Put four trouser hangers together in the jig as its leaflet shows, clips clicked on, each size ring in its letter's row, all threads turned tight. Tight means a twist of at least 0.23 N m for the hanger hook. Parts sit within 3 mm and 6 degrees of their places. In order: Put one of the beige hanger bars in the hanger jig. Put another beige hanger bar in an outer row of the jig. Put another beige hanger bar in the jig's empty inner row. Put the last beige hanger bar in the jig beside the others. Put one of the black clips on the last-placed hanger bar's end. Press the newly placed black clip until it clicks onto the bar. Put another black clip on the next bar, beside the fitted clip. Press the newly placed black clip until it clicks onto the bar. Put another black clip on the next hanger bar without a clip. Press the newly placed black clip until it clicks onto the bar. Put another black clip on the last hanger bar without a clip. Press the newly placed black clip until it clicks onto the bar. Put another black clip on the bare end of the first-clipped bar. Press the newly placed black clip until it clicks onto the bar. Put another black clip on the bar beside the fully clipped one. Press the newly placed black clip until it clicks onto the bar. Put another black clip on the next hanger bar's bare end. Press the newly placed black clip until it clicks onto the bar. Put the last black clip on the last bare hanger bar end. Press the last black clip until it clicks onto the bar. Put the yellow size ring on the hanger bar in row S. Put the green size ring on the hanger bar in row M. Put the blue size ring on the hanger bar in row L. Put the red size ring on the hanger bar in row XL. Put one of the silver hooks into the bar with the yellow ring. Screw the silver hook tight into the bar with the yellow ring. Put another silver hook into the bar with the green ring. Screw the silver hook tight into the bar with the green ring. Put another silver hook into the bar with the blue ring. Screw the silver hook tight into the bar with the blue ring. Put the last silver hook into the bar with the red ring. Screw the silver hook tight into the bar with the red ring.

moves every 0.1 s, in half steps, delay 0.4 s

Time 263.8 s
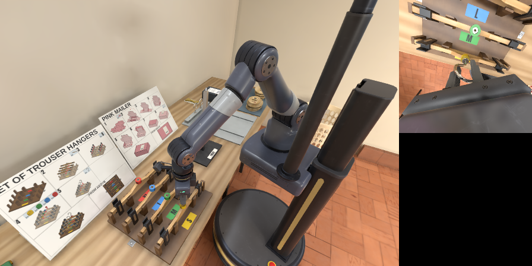C538 R494663361501600500512500599017e545546396

R500500500500620500500
R500500500498622499500
R500500500498620499500
R501500503498622499500
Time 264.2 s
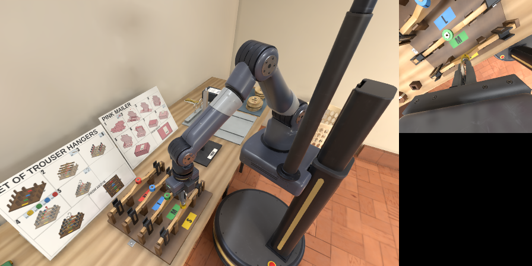C538 R494663362500600500585500553006e545546396

R502500501499620502500
R502500501499620502500
R499500502498620499500
R499500502498618499500
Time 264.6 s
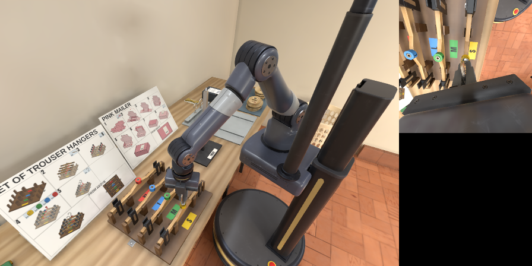C538 R493663362500600500594500466005e545546396

R499500502497618501500
R502498501499618502500
R501500503499620502500
R499500502500620500500
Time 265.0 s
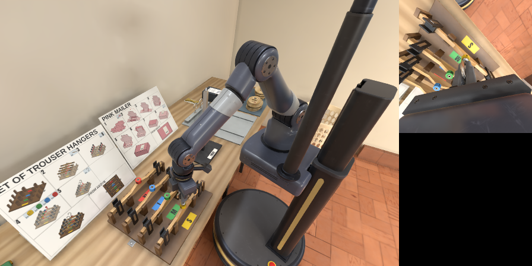C538 R493663362501600500531500405005e545546396

R499500502498618499500
R502500501499620502500
R502500501499620502500
R501500503498622499500
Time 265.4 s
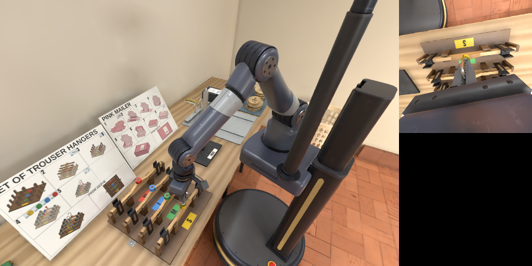C538 R494663362500600501446501416005e545546396

R501500503498622499500
R502500501500614500500
R502500501499570502500
R502500501499526502500
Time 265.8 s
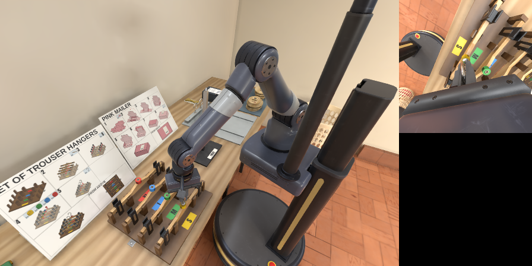C538 R493663362501600501401501489005e544546396

hold
hold
R499500502498500499530
hold
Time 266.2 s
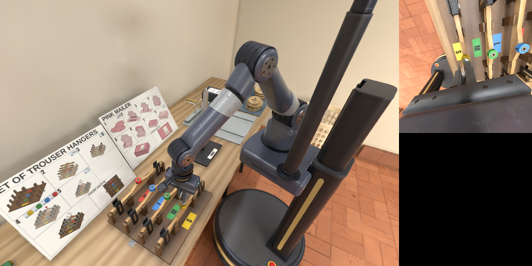C538 R494663362500600501409500542005e545546396

R502498501
hold
hold
hold
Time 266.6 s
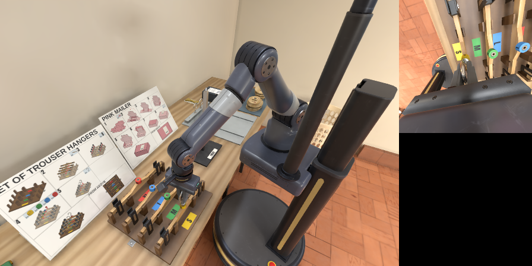C538 R493663362501600500409501543019e544547396

R499498502500492500523
R499498502499450502500
R501500503501406503500
R502500501502384501500
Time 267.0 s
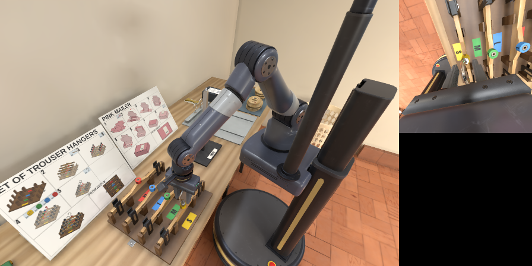C538 R494663362501600500409501543035e545546396

R502498501500380500500
R502498501500380500500
R502498501500380500500
R500500500502380501500
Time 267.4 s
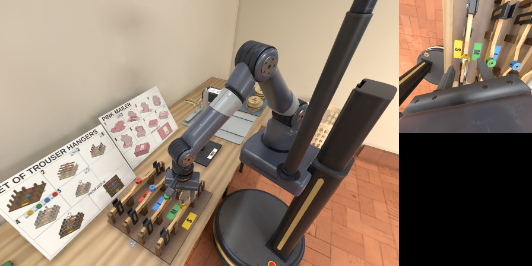C538 R493663362500600501401500486058e545546396

R501500503501380503500
R502498501500380500500
R502498501500382500500
R499500502500378500500
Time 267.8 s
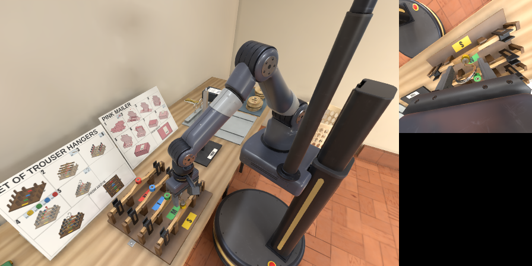C538 R493663362500600501450501414058e545546396

R501498503500380500500
R502498501502378501500
R502498501501380503500
R502500501499378502500
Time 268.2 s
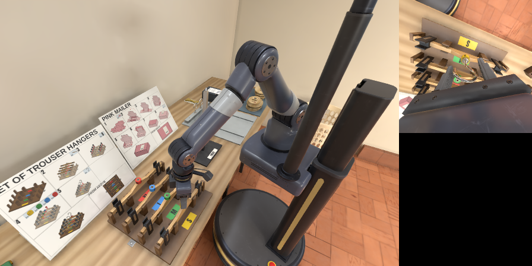C538 R493663362500600500536500407058e545546396

R501500503500382500500
R501500503502382501500
R500498500502380501500
R502498501500380500500
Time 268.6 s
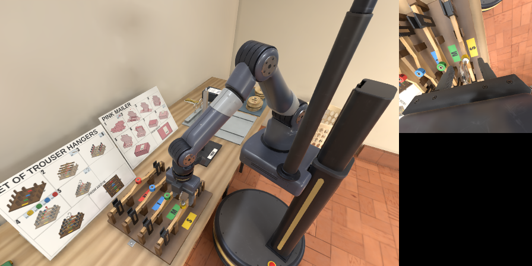C538 R494663361500600499596500471058e545546396

R502498501499380502500
R501498503499382502500
R502498501502380501500
R502500501502382501500
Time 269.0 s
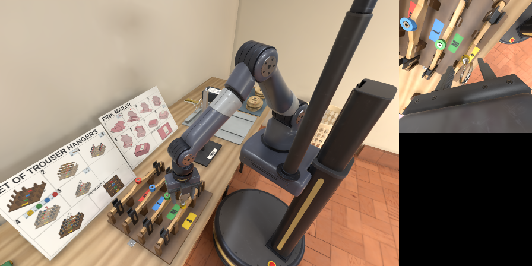C538 R493663361501600500582500557058e544546396

R502500501499388502478
R501498503499430502500
R501498503500474500500
hold
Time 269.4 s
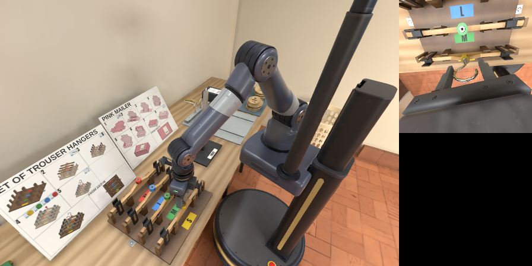C538 R494663361501600500508500600058e544546396

R500500500500508500463
R500498500500552500500
R502498501500596500500
R501500503498618499500
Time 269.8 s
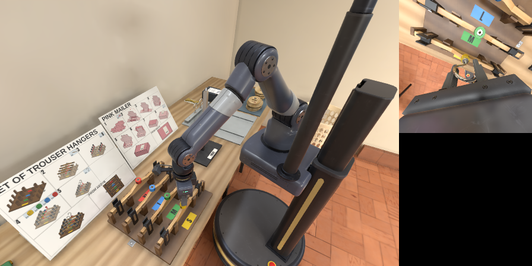C538 R494663362501600500476500597036e544546396

R501500503498620499500
R502500501498622499500
R502500501500620500500
R502500501500620500500
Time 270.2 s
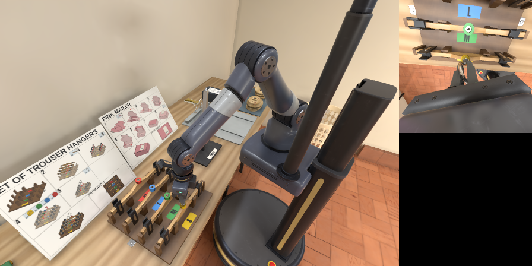C538 R493663362500600500533500594006e545546396

R500500500498618499500
R500500500497620501500
R500500500497622501500
R500500500497620501500
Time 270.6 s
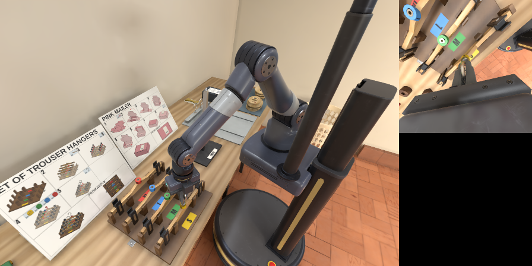C538 R494663362500600500595500532005e545546396

R500500500497622501500
R499500502497618501500
R499500502497620501500
R499500502497622501500
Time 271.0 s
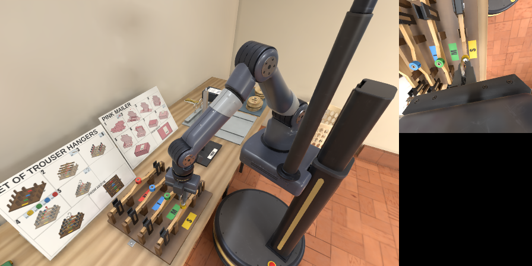C538 R494663362500600501589500455005e545546396

R499500502499620502500
R499500502499618502500
R502500501499620502500
R501500503499622502500
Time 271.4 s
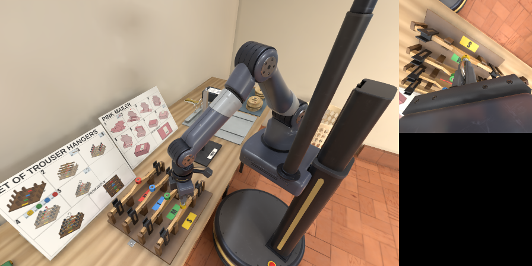C538 R494663362501600500509500400005e544547396

R501500503499620502500
R501500503498620499500
R501500503498622499500
R502500501500620500500
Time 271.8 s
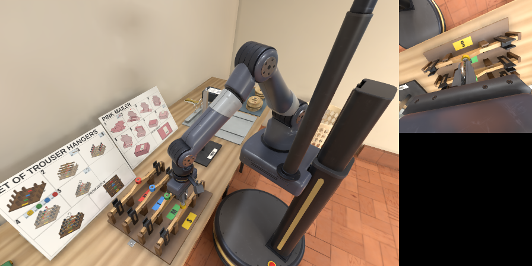C538 R494663361500600501437501422005e544547396

R502500501500612500530
R502500501499572502500
R501498503499524502500
hold
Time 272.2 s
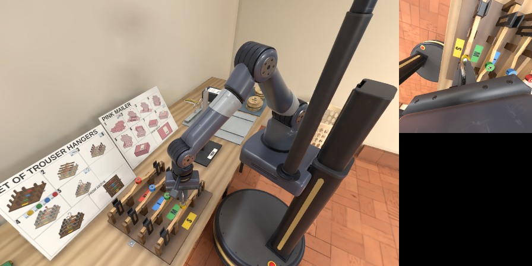C538 R493663362501600500400501501005e544547396

R500498500
hold
R502500501500492500523
R502500501500450500500
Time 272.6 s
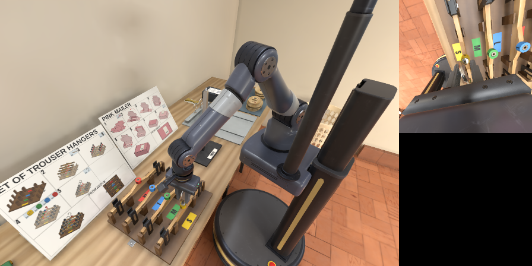C538 R494663362500600501410500543034e544547396

R502498501500404500500
R501498503500384500500
R501498503500382500500
R500500500500380500500
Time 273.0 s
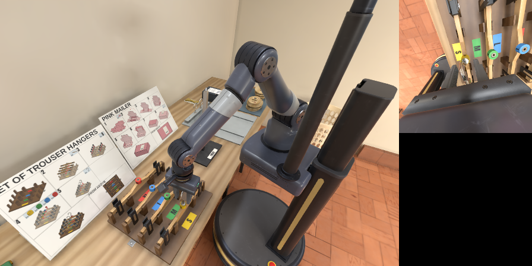C538 R494664362500600501407500536043e544547396

R500498500499380502500
R502498501499380502500
R501498503502378501500
R501500503502378501500
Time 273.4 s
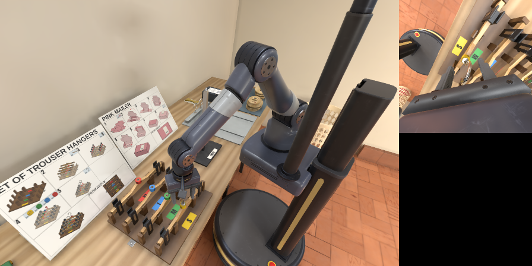C538 R493664362500600501417501444058e544547396

R502500501500378500500
R502498501500378500500
R502498501501380503500
R502498501501380503500
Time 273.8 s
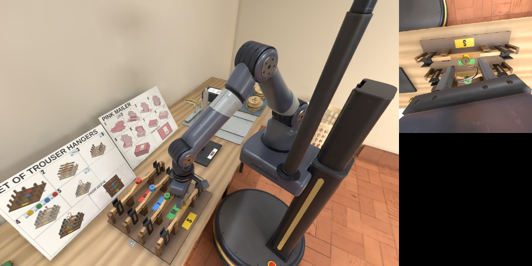C538 R493664362500600501480500402058e545546396

R502500501502380501500
R501500503500382500500
R501500503500378500500
R501498503502380501500
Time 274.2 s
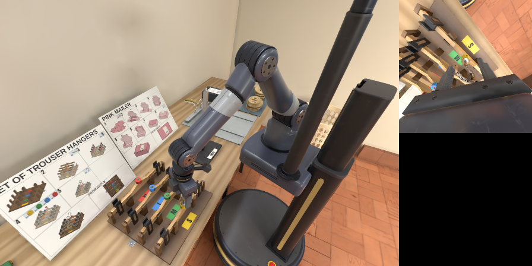C538 R494663361499600500574501432058e545546396

R502498501502382501500
R500498500500380500500
R500498500499380502500
R501500503499380502500
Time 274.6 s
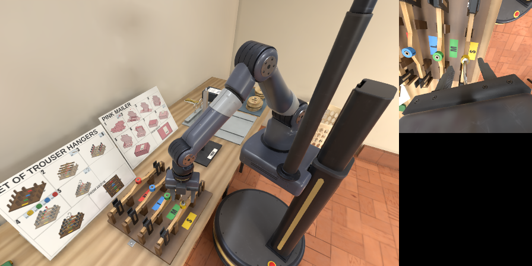C538 R494664362500600500599500515058e544546396

R501498503501382503500
R501498503502380501500
R502498501502386501478
R502500501500428500500
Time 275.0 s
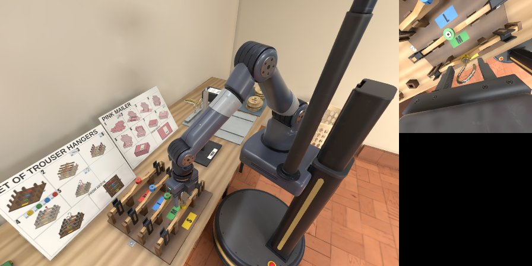C538 R493664361500600499550500587058e544547396

hold
R502498501500496500500
hold
hold
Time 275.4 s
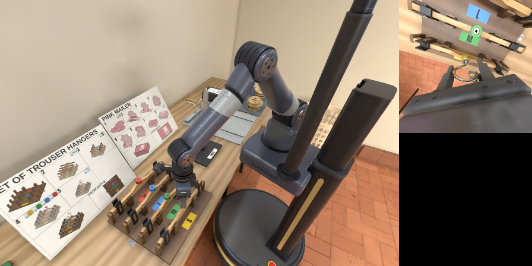C538 R493664362500600500481500598050e544547396

hold
R501500503498542499490
R501500503498582499490
R500500500500596500467
R500498500500598500500
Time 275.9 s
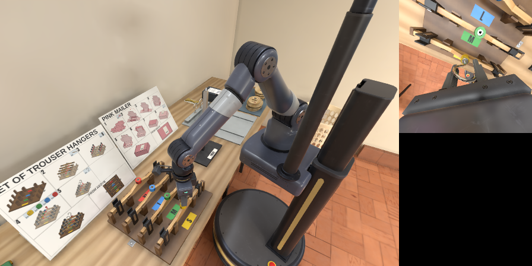C538 R494664362501600500476500597036e544547396

R502498501500596500500
R501498503500596500500
R501500503500596500500
R500500500498598499500
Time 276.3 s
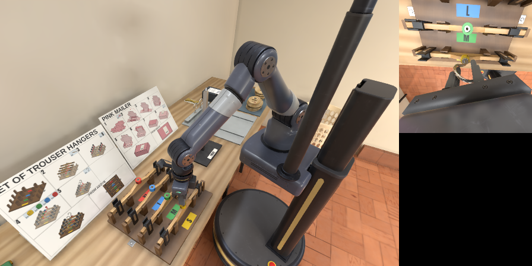C538 R493664361501600500533500595021e544547396

R500500500498598499500
R502500501500596500500
R502500501499592502500
R501500503499582502500
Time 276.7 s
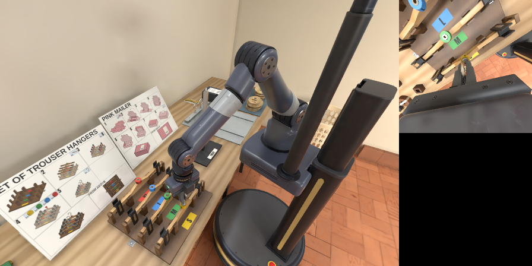C538 R494664362500600500587500549006e544547396

R499500502498566499500
R499500502498552499500
R502500501499538502500
R502500501499526502500
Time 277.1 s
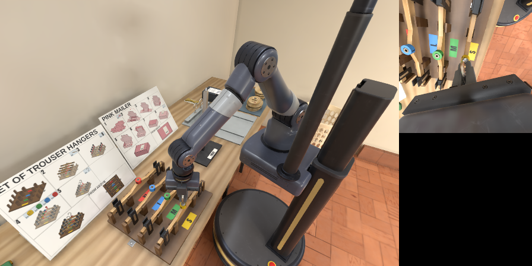C538 R494664361500600500598500482005e545547396

R501500503500514500500
hold
R501500503500504500500
hold
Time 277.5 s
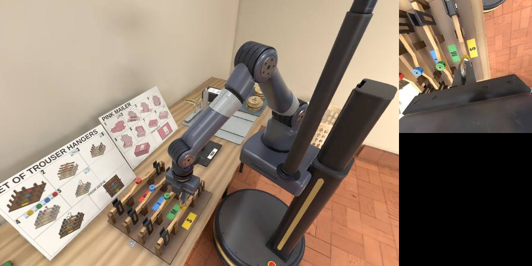C538 R494664361500600500587500450006e545547396

R502500501500502500518
hold
hold
hold
hold
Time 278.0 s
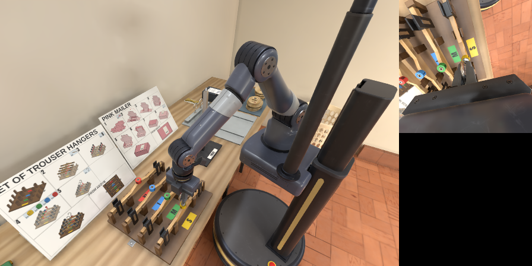C538 R493664362500600500585500447006e544547396

hold
R501484503
R501464503
R500436500
R498418506
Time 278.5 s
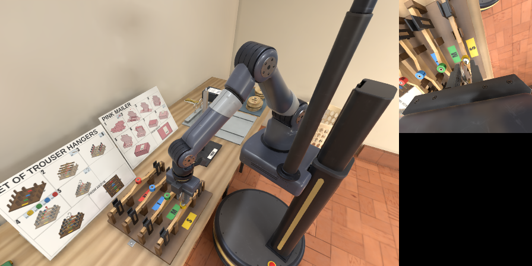C538 R494664362500600500585500447024e544547396

R480420537500498500500
R461436573
R452462599
R450480614
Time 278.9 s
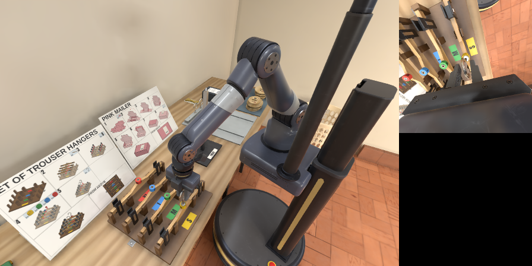C538 R493657362500600500585500447024e547543398

R454490620
R462492623501498503500
R469496626
R476498629
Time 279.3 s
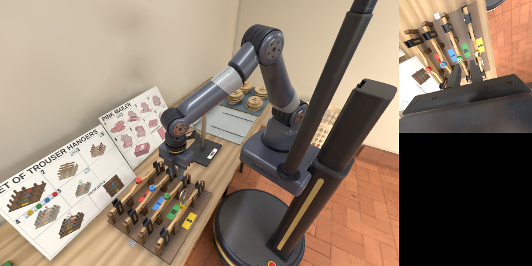C538 R485643378500600500585500447024e548537410

R483502628
R490504628
R497506631
R504508630503498499500
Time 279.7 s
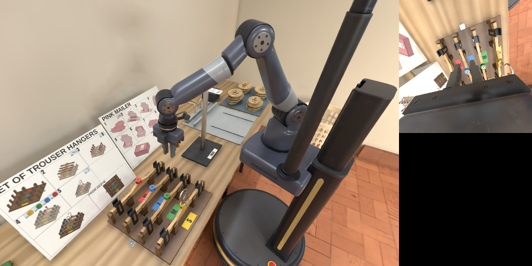C538 R476642405499600499586500448024e545536423

R511512628
R516514628
R522514624
R524516625
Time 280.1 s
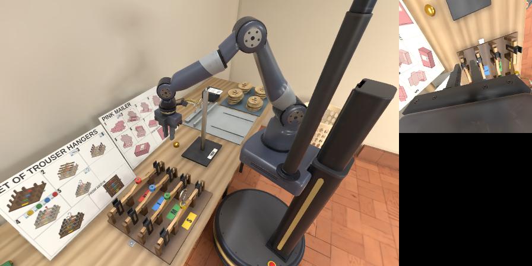C538 R474643432499600499586500448024e544536435

R526518624
R531518623502498501500
R533518622
R536520626
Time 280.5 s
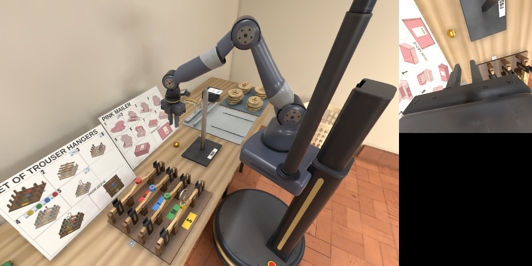C538 R477646460500600499586500449024e544537448

R537520624
R536520621
R538520622
R540520623500498500500
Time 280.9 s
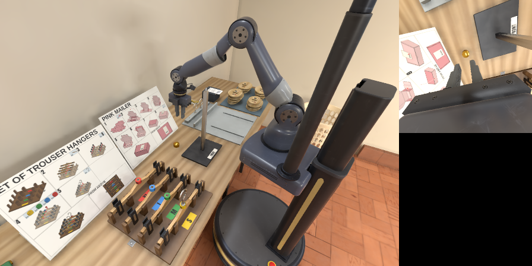C538 R483651486500600499587500450024e544541461

R537520619
R535522623
R533520622
R532518620503500499500
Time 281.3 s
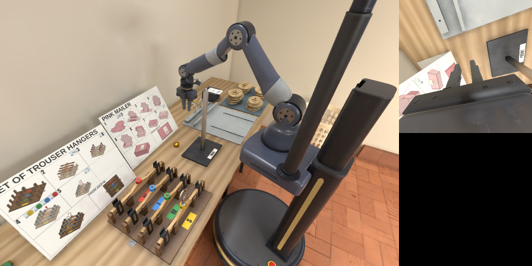C538 R491655513500600499587500450024e546547476

R527520607
R521522589502498501500
R513524557
R507522529
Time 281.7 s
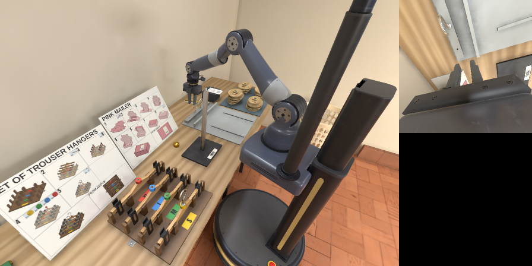C538 R497660540500600499587500451024e548558491

R502514510
hold
hold
hold
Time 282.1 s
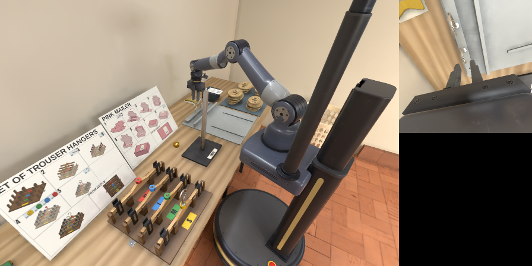C538 R501665556500600499588500452024e549569499

hold
hold
R502498496
hold
hold
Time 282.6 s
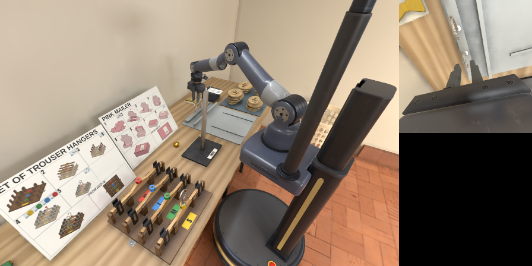C538 R501666557500600499587500452024e548569499

hold
R503508499
R502518501
R502534501
R502544501
R503548499
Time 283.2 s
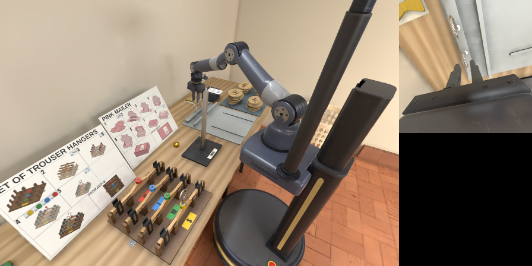C538 R501667557500600500587500452024e548569499

R503544499502500501500
R501536498
R501526498
R501512498
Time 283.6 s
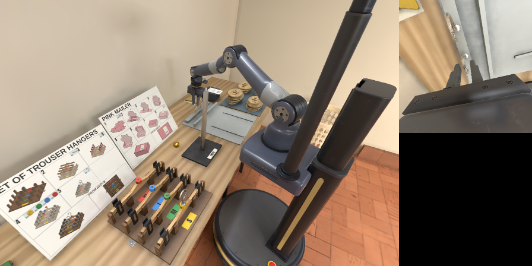C538 R501676557500600499587500452024e547575500

hold
hold
R502498501500500500476
hold
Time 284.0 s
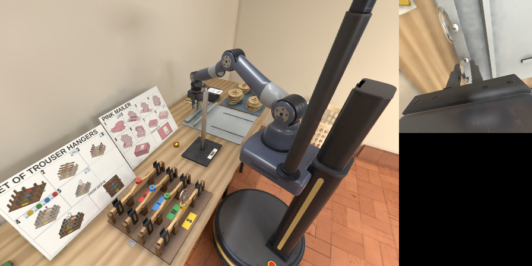C538 R501682557500600500588500452024e546578501

hold
hold
hold
hold
hold
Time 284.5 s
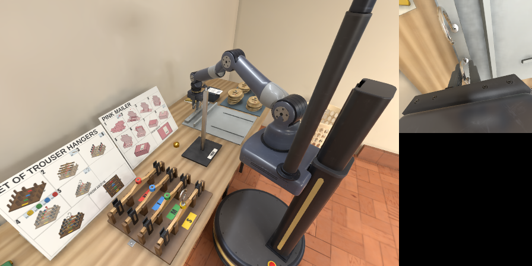C538 R501682557500600500588500452009e546578501

hold
R501484498
R500466496
R492444482
R481434462500498500500
R463436433500496500500
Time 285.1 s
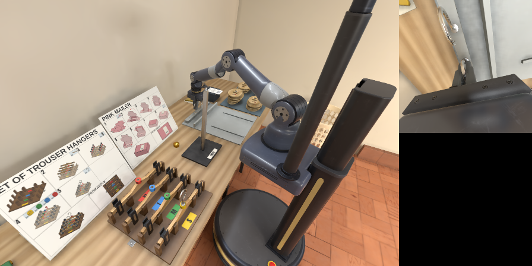C538 R501682557500600500588500452005e546577501

R451448406500496500500
R444454390500494500500
R447456389498494499500
R449458388498494499500
